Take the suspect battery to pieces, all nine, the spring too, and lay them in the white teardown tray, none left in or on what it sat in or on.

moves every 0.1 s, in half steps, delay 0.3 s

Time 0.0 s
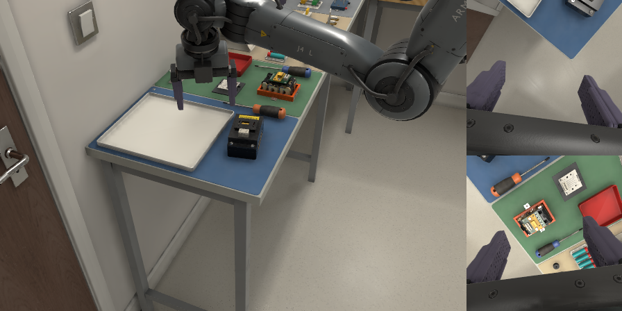C540 R522614547487599497428493569094e600576494 L486621437501599515600498507094e562579386

hold
B499499504
B498497513
B495495525
B493492538
B491489549
B489487559
B488486566
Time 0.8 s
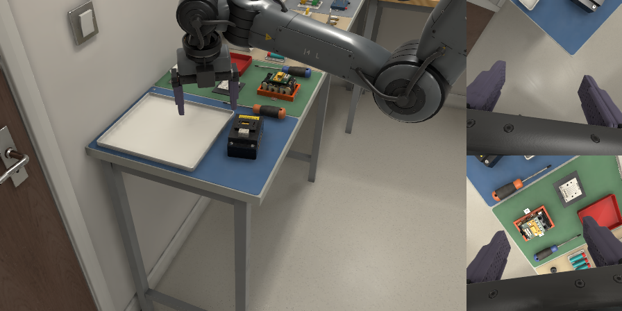C540 R515614539487599496422493562094e597576494 L488621427500599515599498516094e567579384

B487485571
B487484574
B487483574
B487484572
B487485568
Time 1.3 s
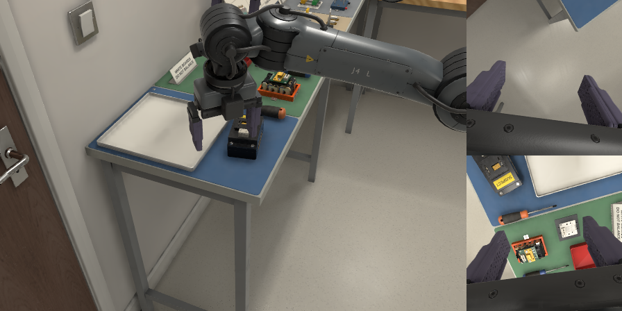C540 R498614517489599493410493542094e588576492 L499621402496599515592498539094e587579378

B489487562
B490488554
B492490544
B494493533
B497496521
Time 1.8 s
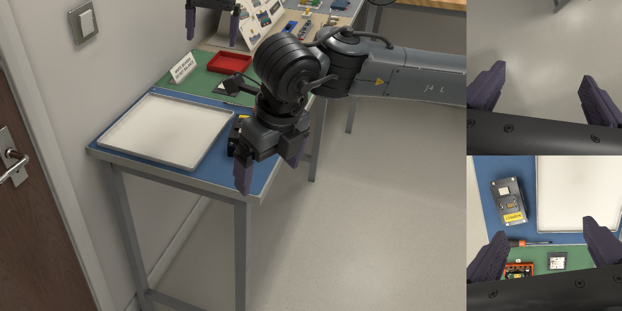C540 R485614488491599490402493517094e580576488 L517621377492599513578498562094e608579377

hold
hold
hold
hold
hold
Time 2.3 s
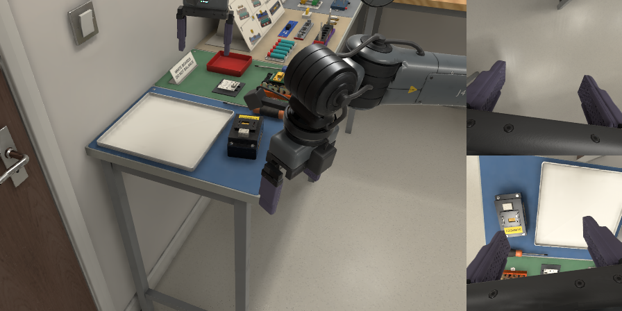C540 R484614482491599490401493512094e578576487 L521621373492599513575498566094e613579378

R516506509505486509460
R532512518510470517460
R550520525516456524460
R557520530520444530500
R564522533524440532470
R566522534528440531500
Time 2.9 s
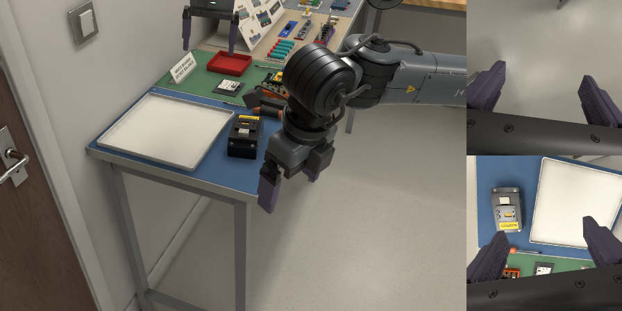C540 R490616486481598494402481490080e589581489 L521621373492599513575498566094e613579378

R567522537531442530500
R570524540533446529500
R577528539536452528500e601446677
R583532539536458524500e581424669
R587536541536470517500e551422632
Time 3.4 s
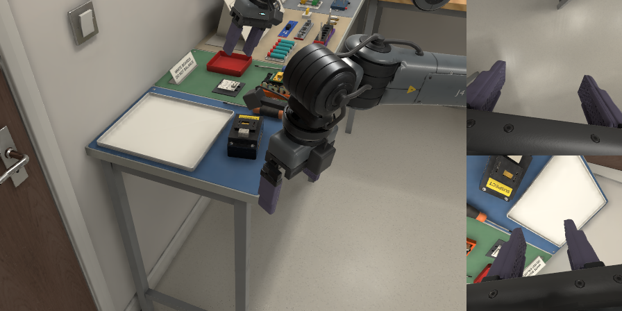C540 R507622494457590502428467439050e622581511 L522621373492599513575498566094e613579378

R586538543535482510500e525436595
R585538545533492503500
R579536544530498500500
R561530535525500497500
R544522525519500497500
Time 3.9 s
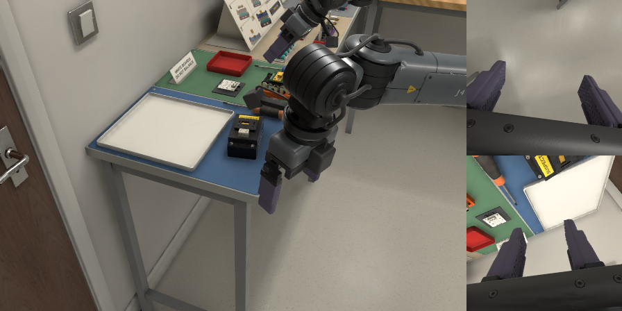C540 R530631505441579515456484411050e635563544 L522621373492599513575498566094e613579378

R521512513
R506504502503502499500
hold
hold
R499502502
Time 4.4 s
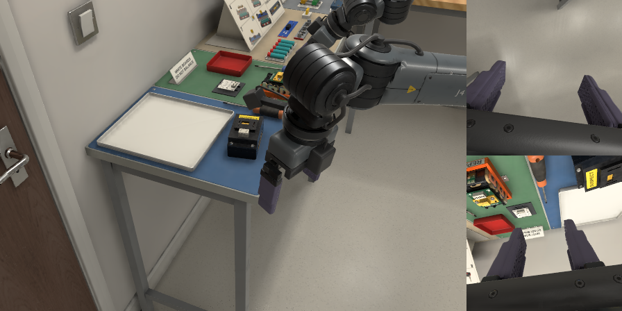C540 R543637512442576527457500409050e638563543 L522621373492599513575498566094e613579378

R499506502e499506502 L500506500e500506500
R500518500e499518502 L500518500e500518500
R500530500e499530502 L500530500e500532500
R500540500e500540500 L500540500e500540500
R500550500e499544497 L500550500e501542503
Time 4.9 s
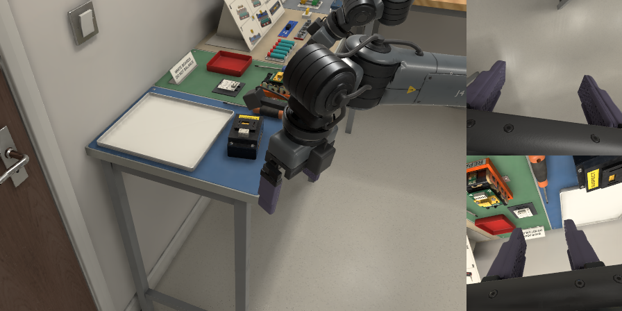C540 R543638512442577528457500410050e638565543 L521623373492599513575498566094e613581378

R500552500e499544497 L500552500e500540504
R500544500e501540498 L500546500e501540503
R500540500e500540500 L500540500e500540500
R501540498e500540500 L500538500e500540500
R500538500e499538502 L500536500e500540500
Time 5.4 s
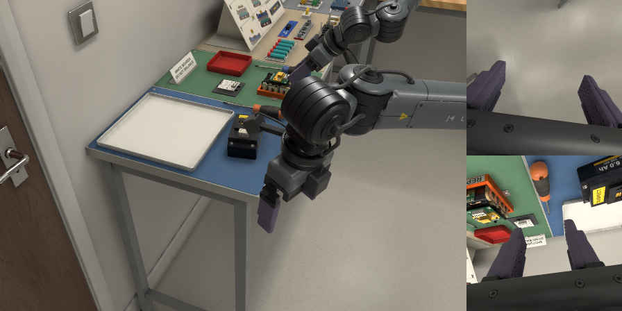C540 R542652512442577528457500410050e638576543 L521636373492599513575498566094e613592379

R500538500e500538500 L500538500e500540500
R500538500e502538501 L500540500e500540500
R500538500e500540500 L500538500e500540500
R500538500e500540500 L500538500e500540500
R500538500e500540500 L500540500e498540499
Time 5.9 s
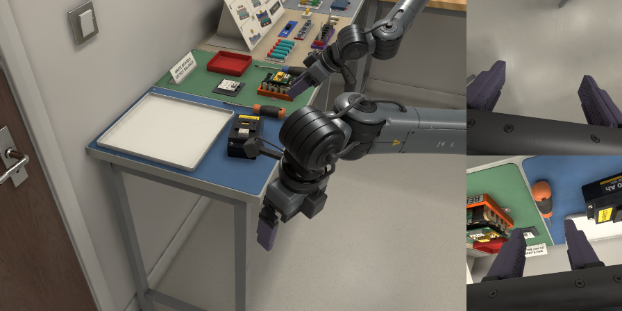C540 R543662512442577528457500410050e638587543 L522646373492599513575498566094e613603379

R500538500e500540500 L500540500e498540499
R502538501e500540500 L500538500e500540500
R500534500e501538503 L500532500e499540497
R500522500e500532504 L500522500e498534495
R500510500
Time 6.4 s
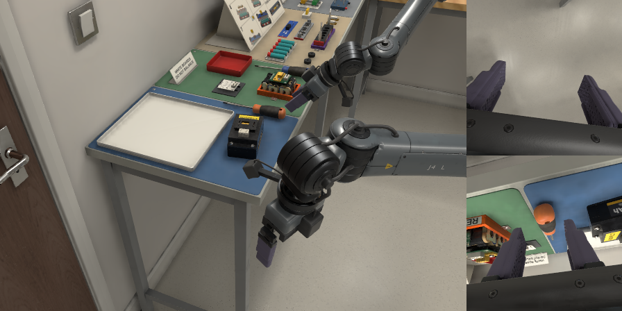C540 R543673512442577528457500410050e638598543 L521657373492599513575498566094e613614379

R500502500
hold
hold
hold
R495502502503500508500
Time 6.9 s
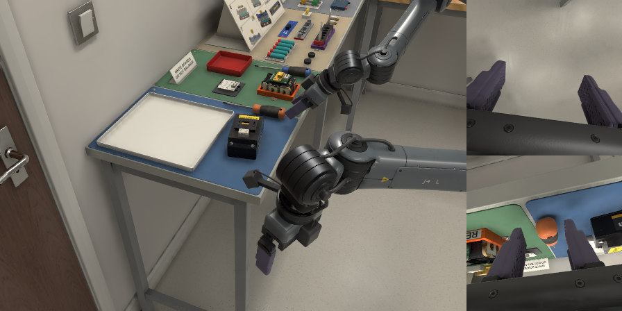C540 R543677512442577528457500410050e638602543 L521661373492599513575498566094e613619378

R487504505506500516500
R482504507510500522500 L500502500
R480502511514500528500
R479502509515500530500
R479504509515500530500
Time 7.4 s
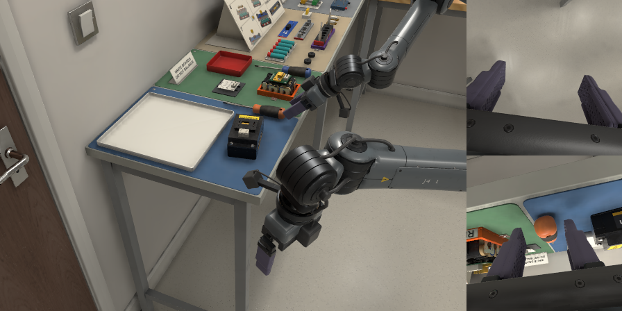C540 R540677513434569531457500410050e638604541 L521661373492599513575498566094e613619378

R479504509514500530500
R478502510514500530500
R478502510515500532500
R479502509515500532500
R478502510514500530500
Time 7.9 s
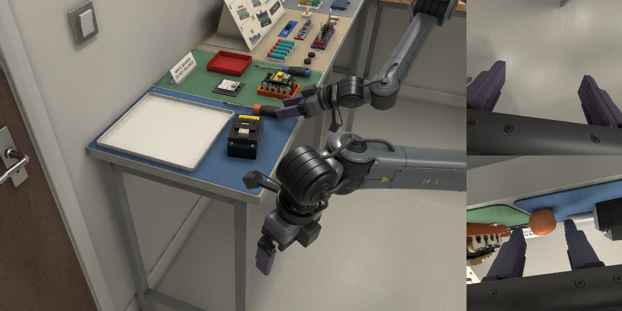C540 R534678516418542539457500410050e636610532 L521661373492599513575498566094e613619378

R476504511514500528500
R470506514510500522500e478524454
R466510514507500514500e479518463
R468514515504500506500
R472512514501500503500
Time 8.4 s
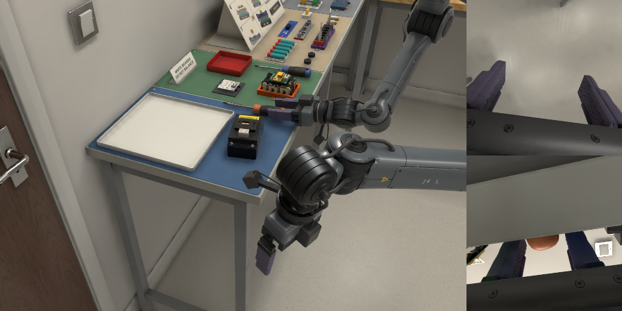C540 R527679519410513543457500410050e630617521 L521661373492599513575498566094e613619378

R483506510
hold
hold
R500500500500500500460
R500500500500500500460
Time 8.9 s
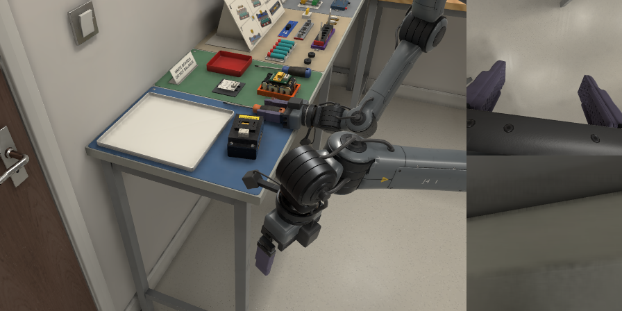C540 R521681522410510543457500410050e625619517 L521661373492599513575498566094e613619378

R500500500500500500460
R500500500500500500460
R500500500500500500464
hold
hold
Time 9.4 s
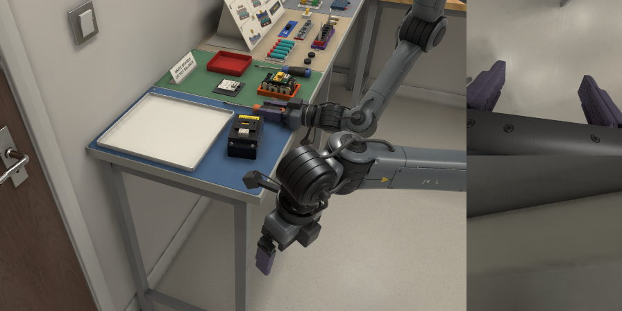C540 R521681522410510543457500410035e625619517 L521661373492599513575498566094e613619378

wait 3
R500498500 L500496500
R500488500e501486503 L500488500e500488500
R500474500e499472502 L500474500e502472501
R500462500e501462503 L500462500e500462500
R500452500e504458506 L500452500e499460497
R500452500e504458506 L500452500e499460497
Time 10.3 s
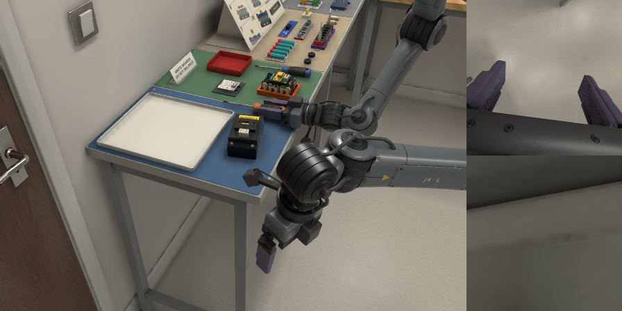C540 R522678522410510543457500410035e625616518 L521658373492599513575498566094e613616378

R500458500e501460503 L500460500e500460500
R500462500e500460500 L500464500e500460500
R500462500e501460498 L500462500e500460500
R500460500e503460499 L500460500e500460500
R500460500e502460501 L500460500e500460500
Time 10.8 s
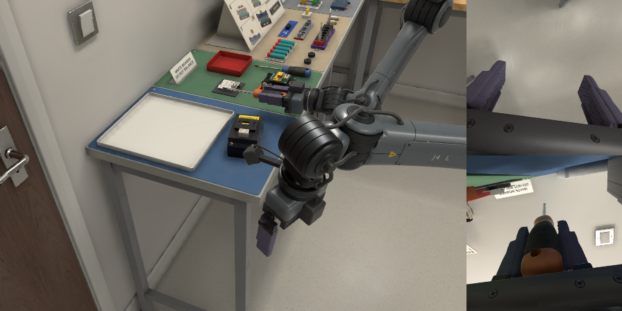C540 R522666522410510543457500410035e626604519 L522646373492599513575498566094e613605377

R500462500e500460500 L500462500e500460500
R500462500e500460500 L500462500e500460500
R500462500e500460500 L500462500e500460500
R500460500e502460501 L500460500e500460500
R500462500e500460500 L500462500e500460500
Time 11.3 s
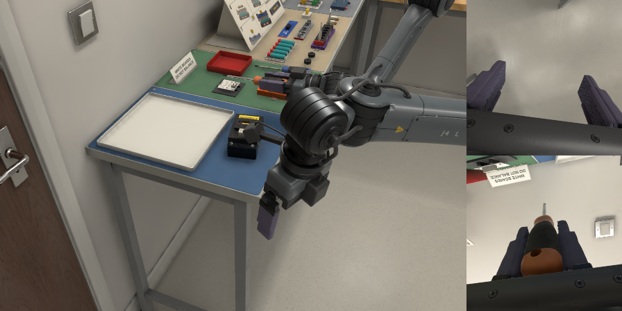C540 R522655522410510543457500410035e626593519 L521634373492599513575498566094e613594377

R500470500e496462494 L500470500e500460504
R500482500e495474491 L500484500e501470507
hold
hold
hold
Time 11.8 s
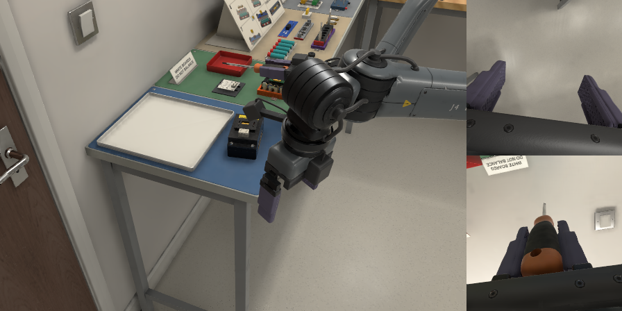C540 R522646522410510543457500410035e625584518 L521626373492599513575498566094e613584378

hold
hold
R497498492504494495500
R493494482508488490500
R491492475502484490500
R490492467488482493500
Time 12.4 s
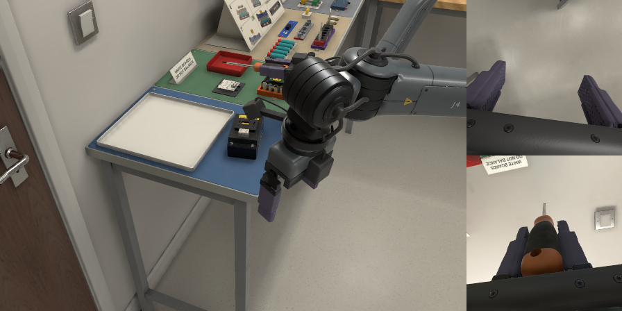C540 R521646521409511541459502409035e625583519 L522626373492599513575498566094e613584378

R489492465471486496500
R490492463457490499500
R490492463449492498500
R491490466448494495500
R491492464448498493500
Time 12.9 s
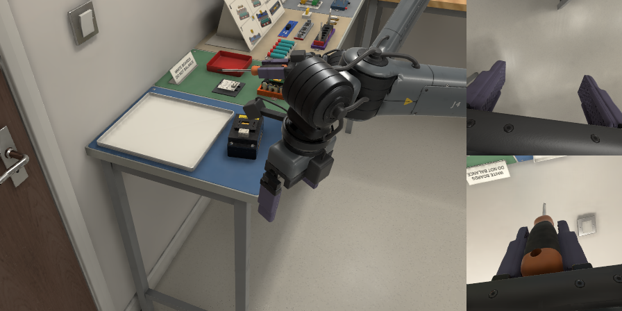C540 R519644513406520527470491405035e628580528 L521626373492599513575498566094e613584378

R490492463448502489500
R490492461446506484500e503490519
R490492461446510479500e501492513
R491494459445518477500e503500499
R493494460444526472500e504508484
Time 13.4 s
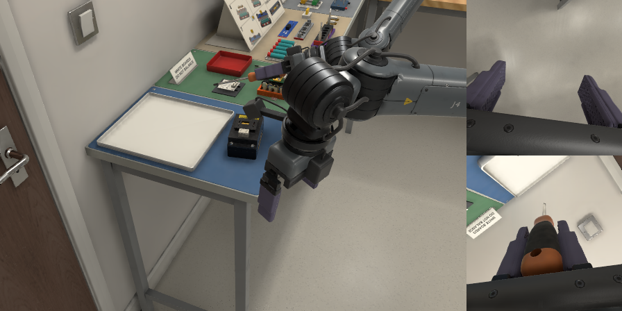C540 R516642503408537512469448421035e631576533 L522626373492599513575498566094e613584378

R493492460443534470500
R492492462442540467500
R494492463444550468500
R495492465446558469500
R498494464446566469500e484530398
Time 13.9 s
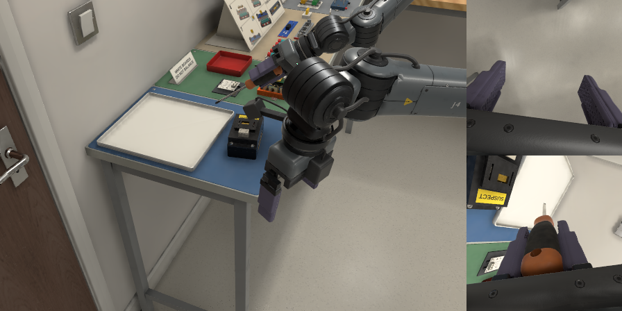C540 R514640491425566505435428475035e631579527 L522626373492599513575498566094e613584378

R498494469450572468500e470524396
R497494471454576470500e452520408
R497494471458580471500e434516431
R499494471462582471500e412512467
R500492470468584469500e393504501
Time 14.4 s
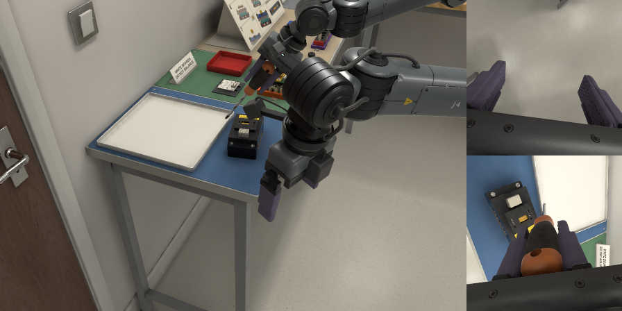C540 R513638482449586506425453546035e625586500 L522626373492599513575498566094e613584378

R498492473472586469500e377496529
R497492475476588468500e382488539
R499496476483590469500e396482536
R500500480488586471500e422482515
R499512487493568480500e462492488
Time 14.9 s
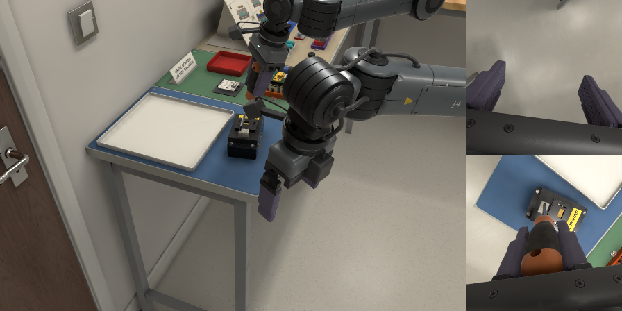C540 R513636473483599502488496599035e597587499 L521626373492599513575498566094e613584378

R500522494498546490500e489500474
R503518499499524497500e499502482
Re500500496
R498500504
hold
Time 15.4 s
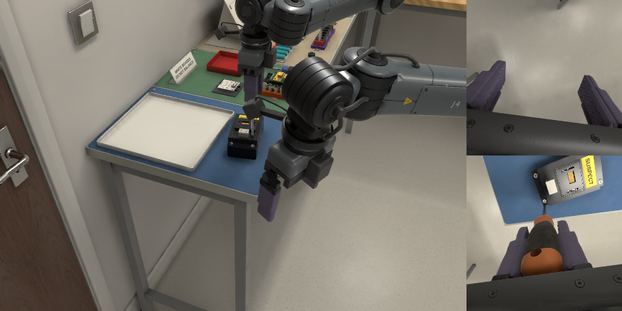C540 R513639469500600499542501591035e587585497 L522626373492599513575498566094e613584378

R500502500
R500512500
R498522499501500498500
R500522500
R497514501
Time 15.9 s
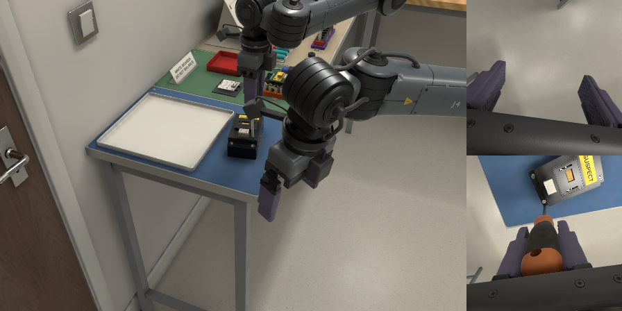C540 R512640469500600500542501591035e588585496 L521626373492599513575498566094e613584378

R501508503
R502508501
hold
hold
R506506500499498502500
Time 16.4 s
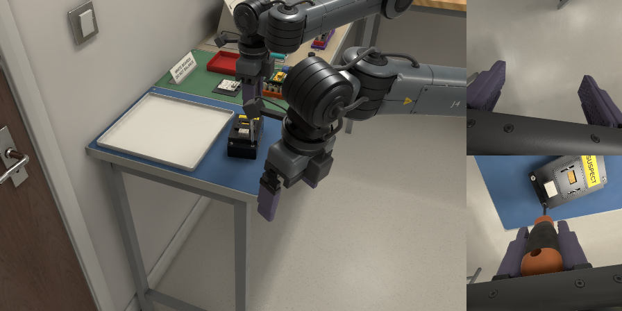C540 R512643469500600500542500591035e588585492 L521626373492599513575498566094e613584378

R506506500499494502500
R504506500500486500500
R502506501501474498500
R504506502501454498500
R504506502500434500500
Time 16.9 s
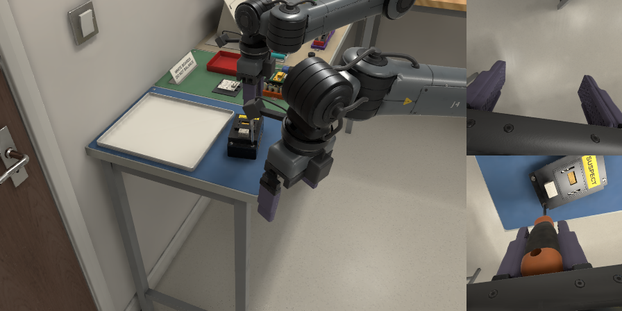C540 R512643469499600500537500593035e589585492 L521626373492599513575498566094e613584378

R504506500500412500500
R504506502501404498500
R504506502501436498500
hold
hold
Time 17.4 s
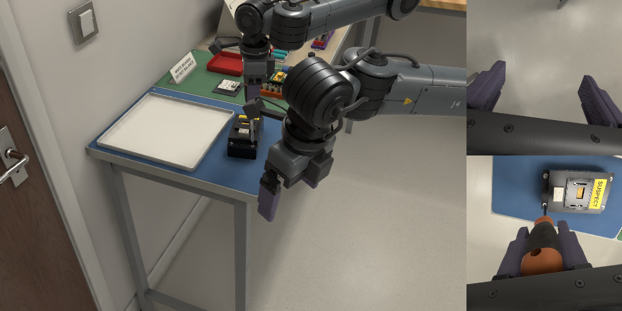C540 R512643469499600499480500598035e593586493 L521626373492599513575498566094e613584378

R506504502502454501500
R506504502500408500500
R504504502500394500500
R502504501503392499500
R504504502503390499500
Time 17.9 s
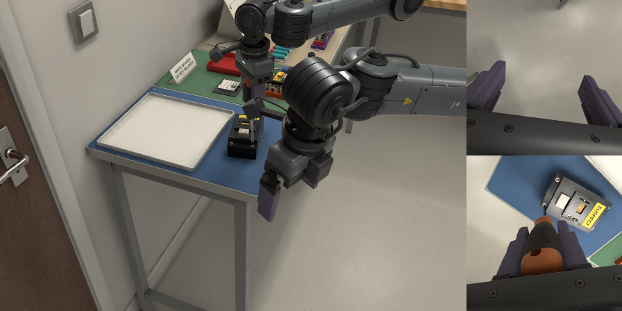C540 R512643469499600499434500575035e596587493 L521626373492599513575498566094e613584378

R503504503500390500500
R503504503500392500500
R501504503502392501500
R501504503502392501500
R501504503502392501500
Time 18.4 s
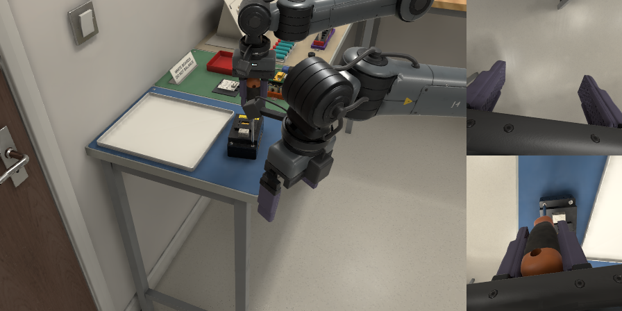C540 R512643469500600498400500492035e599587492 L521626373492599513575498566094e613584378

R501504503502392501500
R501504503502390501500
R501504503502390501500
R501504503502392501500
R501504503502392501500
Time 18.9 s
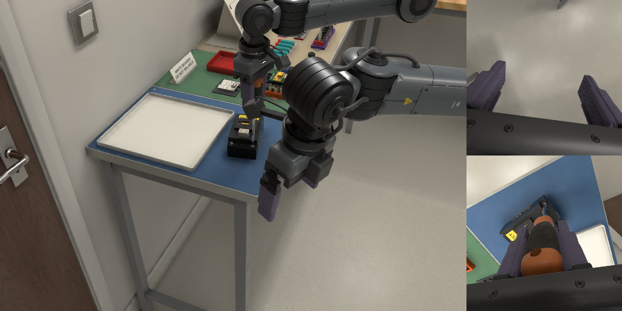C540 R512643469501600499465500406035e600587491 L521626373492599513575498566094e613584378

R499504502502392501500
R499504502502392501500e482498497
R499504502499392502500
R500504500499392502500
R500504500501392503500
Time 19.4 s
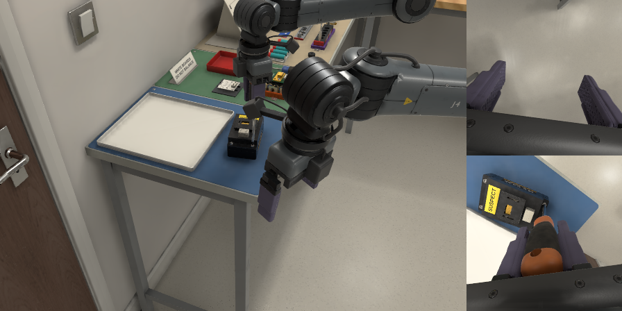C540 R512643469501600501562500421035e597587489 L521626373492599513575498566094e613584378

R500504500499390502500
R500504500500390500500
R500504500499392502500e486496507
R502504501499392502500e497500512
R502504501499392502500e502502510
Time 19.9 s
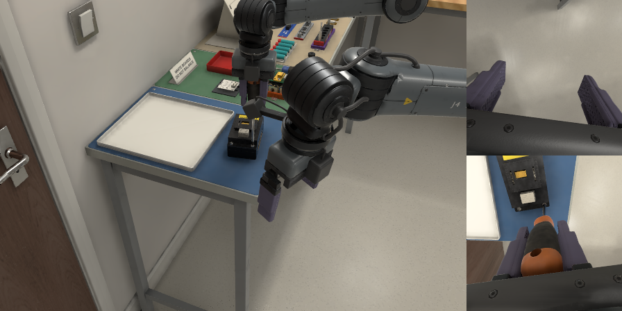C540 R512643469500600501599499512035e591586487 L521626373492599513575498566094e613584378

R502504501500392500500e503502508
R502504501500390500500e501500507
R502504501500390500500e502502505
R502504501500392500500e501502503
R502504501500400500500e501500503
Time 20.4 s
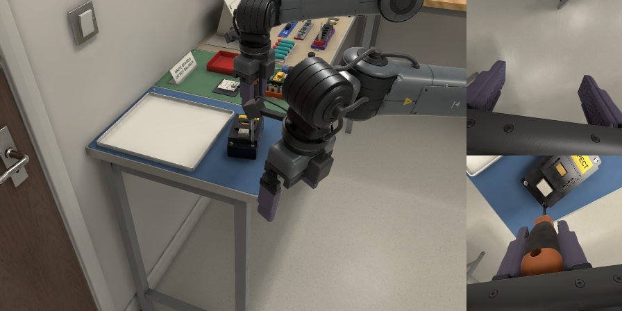C540 R512643469499600501550500586035e591585488 L521626373492599513575498566094e613583378

R502504501500436500500
hold
hold
R502496501500508500500
R500490500500524500500
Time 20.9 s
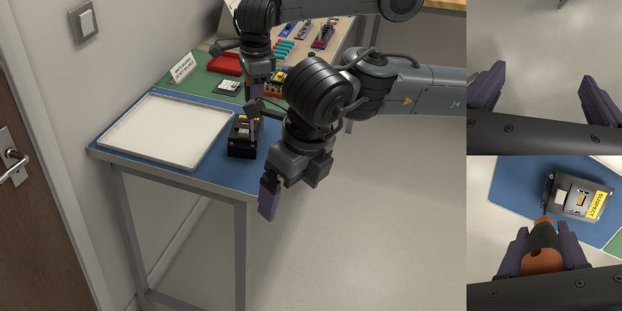C540 R512643469499600500474500597035e591585487 L521626373492599513575498566094e613584378

R499490502500558500500
R499496502500590500500
R499500502502606501500
R500500500502608501500
R500498500500608500500
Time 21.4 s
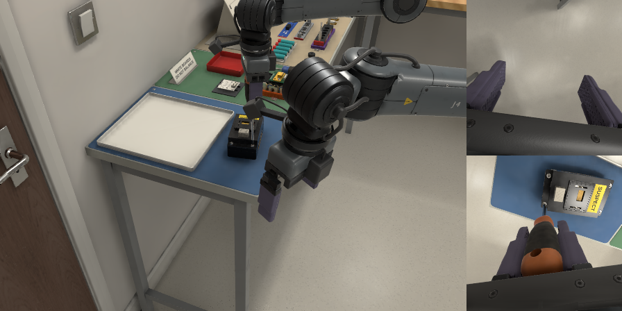C540 R512641469499600500516500599035e594586486 L521626373492599513575498566094e613584378

R500500500500608500500
R500500500501608503500
R500500500501608503500
R502500501500608500500
R498498499500608500500
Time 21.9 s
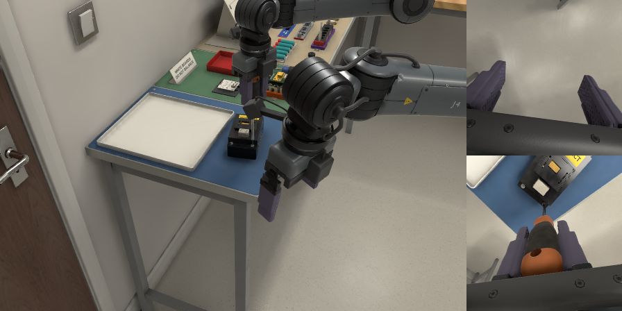C540 R512641469499600501594500535035e598587490 L521626373492599513575498566094e613584378

R498500499500608500500
R500500500500608500500
R502500501500608500500
R500500500500608500500
R500500500500608500500
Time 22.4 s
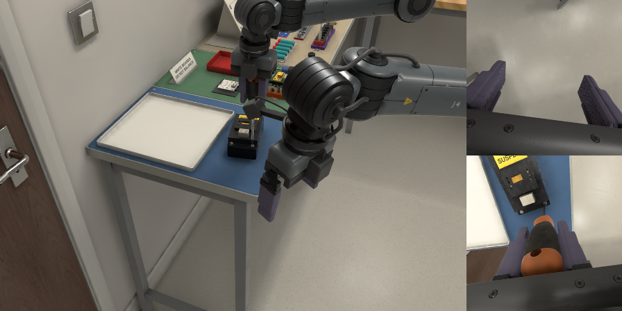C540 R512642469501600501584500445035e599587492 L521626373492599513575498566094e613584378

R500500500500608500500
R500500500500608500500
R500500500502608501500
R498498499502608501500
R498498499500608500500
